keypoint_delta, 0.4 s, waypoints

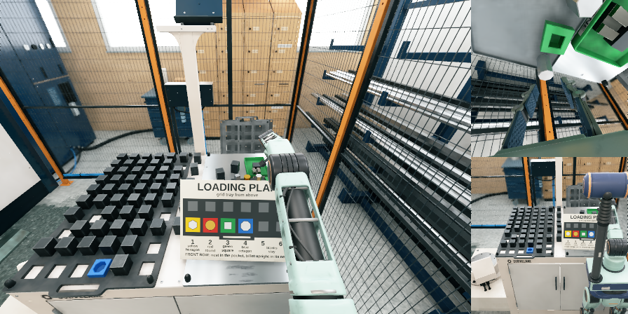R 260 601 822, 43 82 38, -67 1 75, 52. Base. Camera 708, 0 54 84, 100 0 0

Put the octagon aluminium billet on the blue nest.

R502550499501499499502499500 B500500500
